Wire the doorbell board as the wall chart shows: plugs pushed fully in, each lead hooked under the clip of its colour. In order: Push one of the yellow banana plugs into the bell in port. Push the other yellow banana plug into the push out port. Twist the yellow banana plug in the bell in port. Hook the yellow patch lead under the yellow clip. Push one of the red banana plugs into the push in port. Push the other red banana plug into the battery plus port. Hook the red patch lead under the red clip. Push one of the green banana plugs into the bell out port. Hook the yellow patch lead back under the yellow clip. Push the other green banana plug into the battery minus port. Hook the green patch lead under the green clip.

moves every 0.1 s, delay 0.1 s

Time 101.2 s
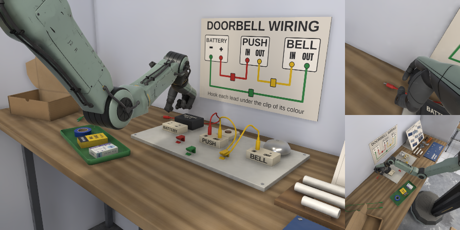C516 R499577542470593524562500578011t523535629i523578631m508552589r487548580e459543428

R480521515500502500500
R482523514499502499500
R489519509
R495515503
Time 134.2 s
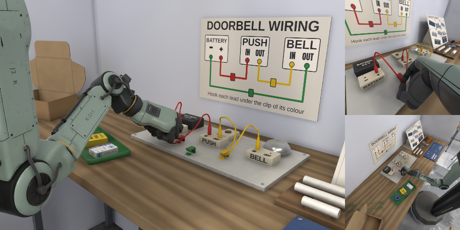C516 R493580476511585551599497483000t523545628i525561630m508553581r486548573e428563372

R499503505488475502500m500500496r500501497
R500503506488475501500m500501497r500501497
R502504506488475498500
R502505506489475496500m500501499r500501498
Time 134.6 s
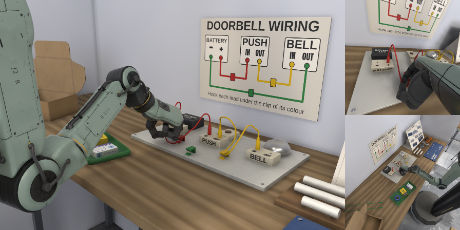C516 R492581477493594535598499522000t523545628i525561630m508553577r486550569e430563376

R502505505489475494500r500502499
R503504505489475494500
R504504505489476494500
R504503505491477495500
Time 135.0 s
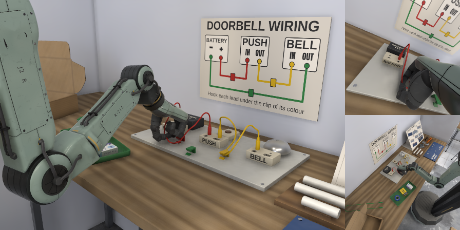C516 R494584479492599515582498557000t523545628i525561630m508554576r486552568e434563382

R503502502494486497500
hold
R500499500500499500500
hold
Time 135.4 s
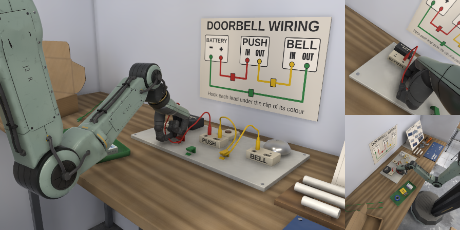C516 R495585480494600506571500571000t523545628i525561630m508554576r486552568e436563386

R500500500
R501501501
R504501504500497499500
R508500507499494499500
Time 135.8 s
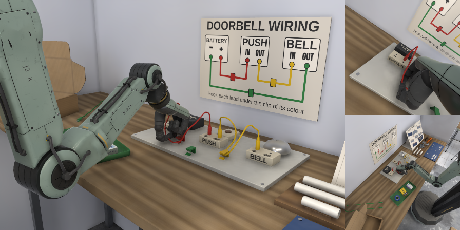C516 R495585480494600506569500572000t523545628i525561630m508554576r486552568e437562387

R511500509499493499500
R512501509499493499500
R511500509499492499500
R510499507499493499500
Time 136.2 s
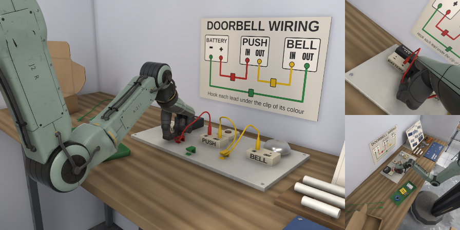C516 R500585484495600503560501580000t523545628i525561630m508554576r486552568e442561392

R506499505500496499500t500504498i501495497m500500499
Rt500502499i501497499m500500501
R500500500m500500502r500499502
hold
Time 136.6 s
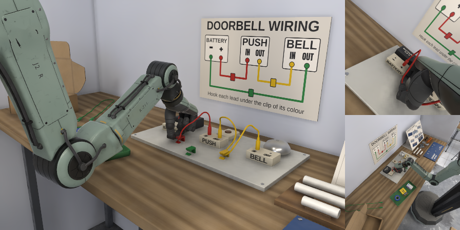C516 R502585485495600503557500582000t523544628i526561631m508554577r486552568e443561393

Rt499504499i500496498
R498500499500501500500t499505498
R495500493500504500500t500505498i501495497m500500499r500500499
R493500486500507500500t500504498i501496497
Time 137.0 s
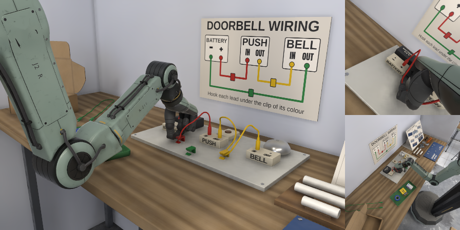C516 R501585485495600503559500581000t523545629i525562631m508554578r486551569e443561393

R492500483500509500500t500503499i501497498
R494500485500508500500i500496498m500500501r500500501
R501501496
R508501506499501500500
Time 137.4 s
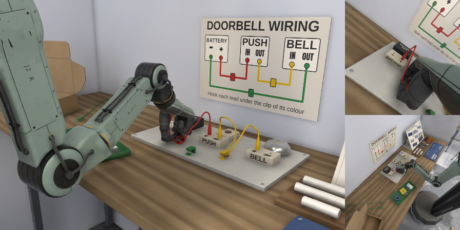C516 R499585478496600504568500574000t523545629i525562631m508554577r486551569e438562387

R511500510m500499501
R510500509m500499501r500499501
R505500505
Rm500500501
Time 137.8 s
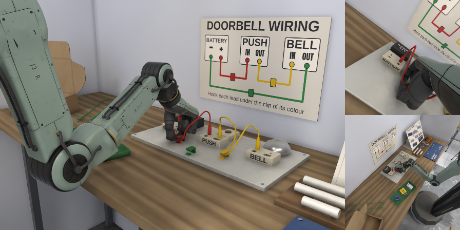C516 R503585482496600503568501573000t523545629i525562631m508553579r486550570e441561391

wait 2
Ri501497498m500500501
Rt499500499i500502499m500500503r500500503
Rt499495500i499509500r500499506
Rt499492501i498513500m500500508r500499507
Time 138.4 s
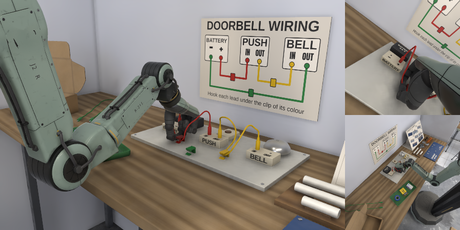C516 R503585482496600503568501573000t523544629i525563631m508553581r486550572e441561391

Rt499492501i498512500r500499506
Rt500494500i499507500m500500506
Rt500496500
Rt500498499r500500501
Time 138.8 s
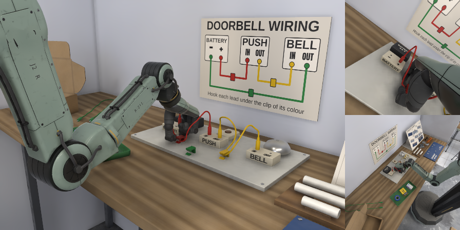C516 R503585482496600503568501573009t522536629i523576631m508553588r486549579e441561391

R500498500
R500492500t500501500
R500485501t500502500
R500477500
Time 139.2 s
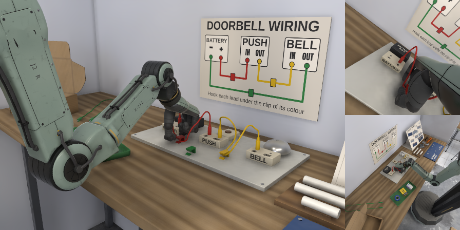C516 R503583482496600503568500573011t522535628i523576631m508553589r486549580e441561392

R500470500500501500500
R498465499501502501500
R495461499502503502500t500501500
R490460498503504504500
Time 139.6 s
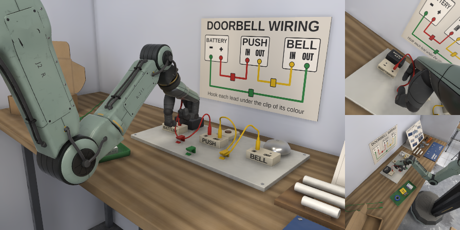C516 R502571482496600504569500572010t522536629i523576631m508553589r486549580e444560396

R486460498505505506500
R483466498506506506500
R484473498506506506500i500499500
R490484498
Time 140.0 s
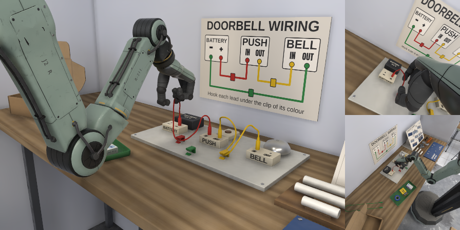C516 R495553482489598514575499566010t522537629i523578632m508553589r486549580e447558401

hold
R500500500500500501500
hold
hold
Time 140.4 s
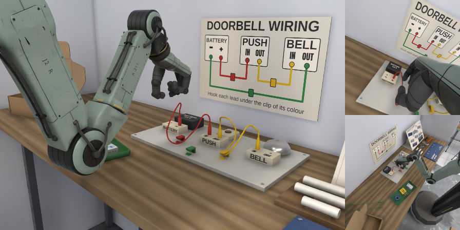C516 R494550481486598516577500564009t522537629i523576631m508553589r486549580e448558401

R497504494504510502500t500498500i500502500
R494508487509520503500
R493511484510523504500
R493512484510523504500
